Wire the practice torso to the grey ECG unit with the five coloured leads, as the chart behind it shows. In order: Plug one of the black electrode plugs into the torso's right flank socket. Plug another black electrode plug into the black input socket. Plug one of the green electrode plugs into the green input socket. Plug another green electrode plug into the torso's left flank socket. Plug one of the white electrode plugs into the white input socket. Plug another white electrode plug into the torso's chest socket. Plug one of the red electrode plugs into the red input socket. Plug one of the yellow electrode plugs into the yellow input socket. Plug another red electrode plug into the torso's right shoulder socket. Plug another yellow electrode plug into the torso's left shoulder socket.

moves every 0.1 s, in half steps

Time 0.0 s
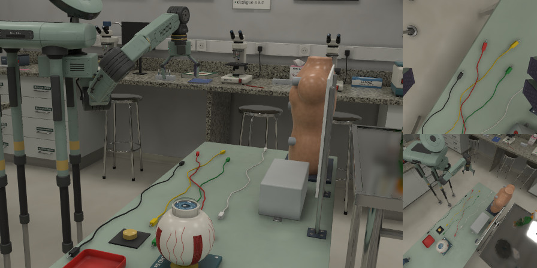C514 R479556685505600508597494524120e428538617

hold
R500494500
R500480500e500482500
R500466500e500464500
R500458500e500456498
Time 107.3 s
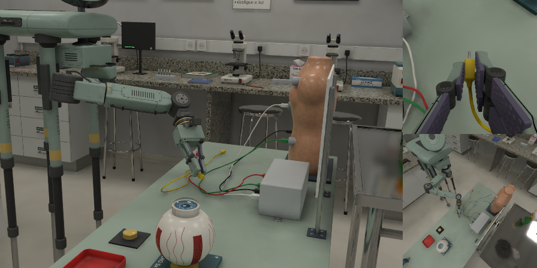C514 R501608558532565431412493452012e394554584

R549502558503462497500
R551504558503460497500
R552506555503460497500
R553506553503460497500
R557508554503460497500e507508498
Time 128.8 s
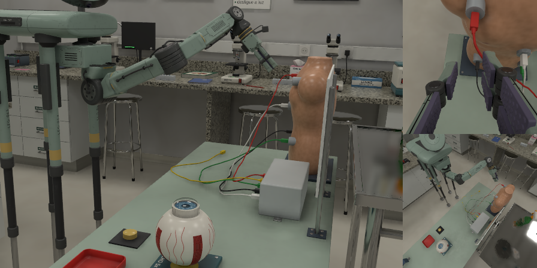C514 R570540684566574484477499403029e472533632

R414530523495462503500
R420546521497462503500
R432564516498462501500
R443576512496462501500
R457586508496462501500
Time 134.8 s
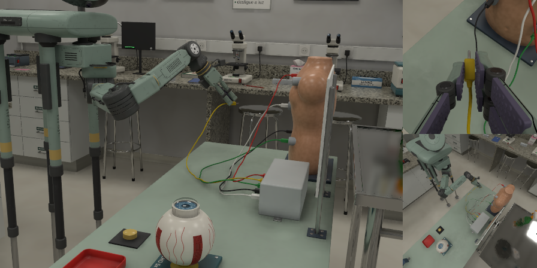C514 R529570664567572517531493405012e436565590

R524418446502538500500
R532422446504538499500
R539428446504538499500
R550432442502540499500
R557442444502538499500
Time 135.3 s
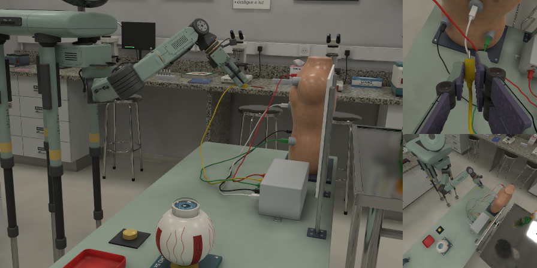C514 R539551650569572496497497400012e439549594

R569454447502538499500
R579462448504538499500
R588474452502532499500
R592486455501526496500
R581496465
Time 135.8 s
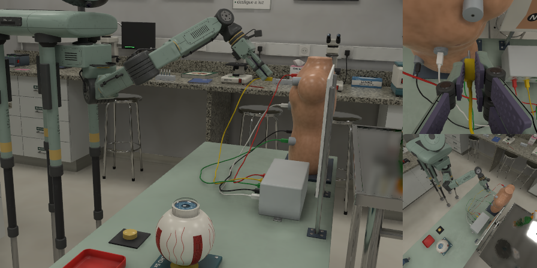C514 R560544637566572479470500405012e451539604

R564502475499506498500
R546504483
R529504491
R513504497
hold
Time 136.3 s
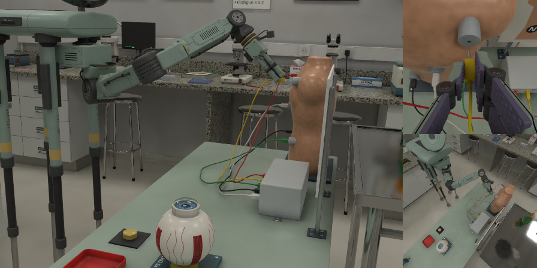C514 R568544634566572478468500405012e456539609

R500502500
hold
hold
hold
hold
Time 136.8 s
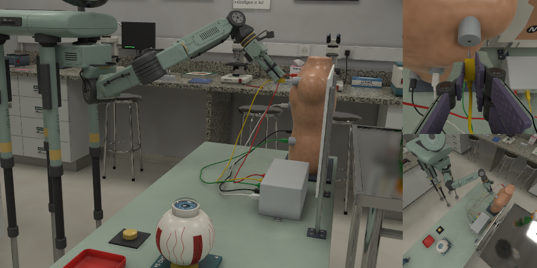C514 R568544634566572478468499405012e456539609

hold
R504500499
R509500496502502500500
R511500497
R511500497
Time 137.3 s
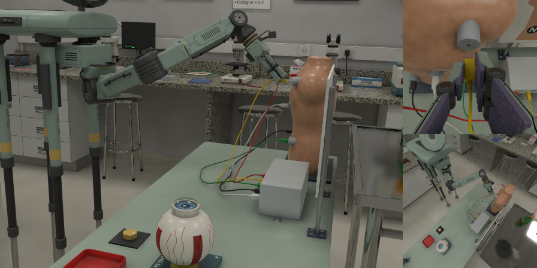C514 R570544634566572478468500405012e457539610

R511498499
R509498498
R507500498
R505500497
R507500498
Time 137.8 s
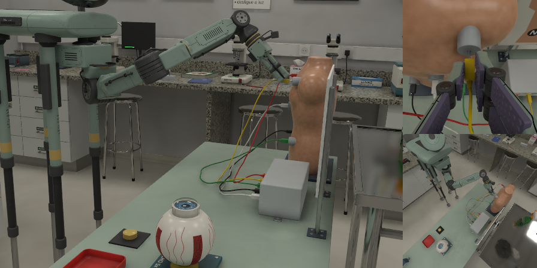C514 R572544633566572478468500405012e458539611

R507500498
hold
hold
hold
R507502498
R512502495
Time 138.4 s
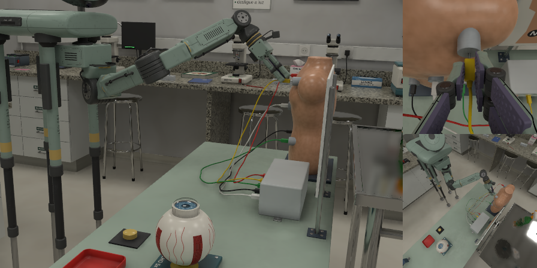C514 R573544633565572478468500405012e459539612

R514504495
R514506493
R514506493
R517506492
R518508492
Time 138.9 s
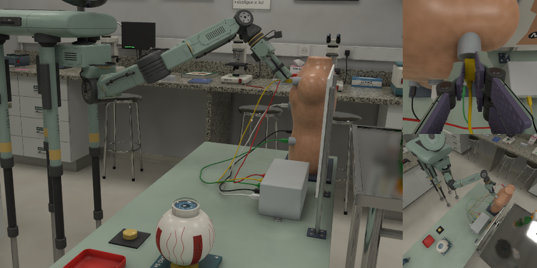C514 R575544632565573478468500405012e460539613

R517508492
R512506493
hold
hold
R507504496
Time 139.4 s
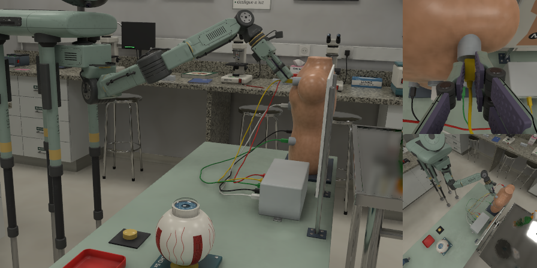C514 R575544632565573478468500405012e461539613

R500502498
R498502500
R498500501
hold
R498500500
hold
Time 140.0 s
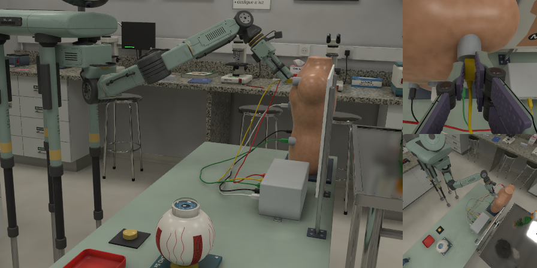C514 R575544632566572478468500405012e460539612

hold
R498500500500502500514
hold
R500500500
hold
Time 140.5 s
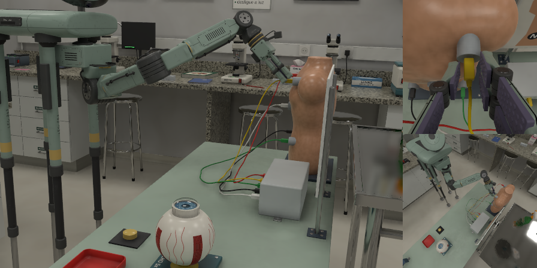C514 R575544632566572477467500406026e460539612

hold
hold
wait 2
R489492503500500500534
R478482507e491498494
R458470512
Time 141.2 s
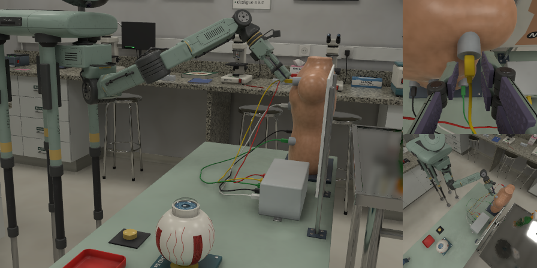C514 R573542633566572477467500406029e459538612

R442466518
R419462525
R403462531
R393464533
R392472534
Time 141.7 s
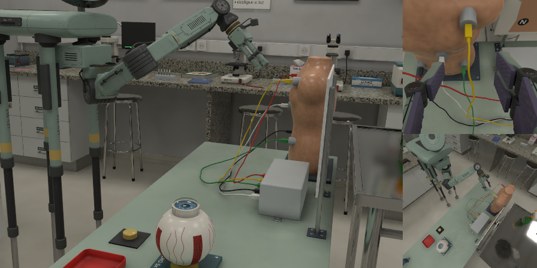C514 R552533639566571477467500406060e448533605

R388480535
R392484534e458492477
R402488529
R417494524
R439498520
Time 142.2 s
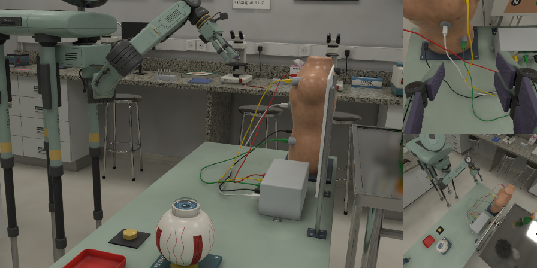C514 R528529647567571477467500406060e437531600

R459500514
R480500507
hold
hold
R500500500
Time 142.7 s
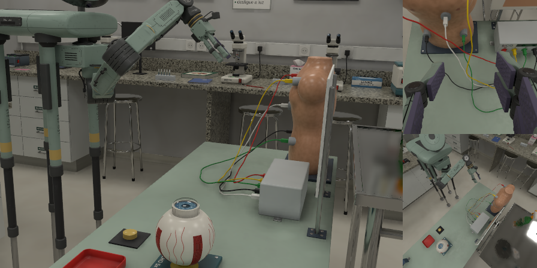C514 R520529650566572477467500406060e435530599

hold
hold
hold
hold
hold
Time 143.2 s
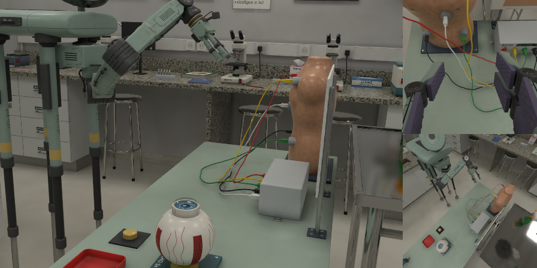C514 R520529650566572477467500406060e435530599

hold
hold
hold
hold
hold
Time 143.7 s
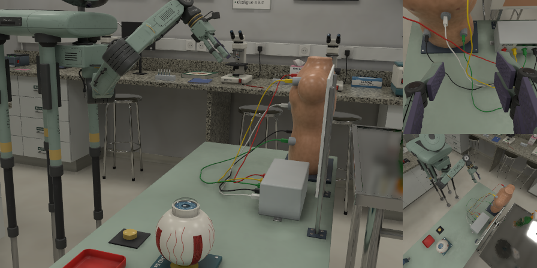C514 R520529650566572477467500406060e435530599

done
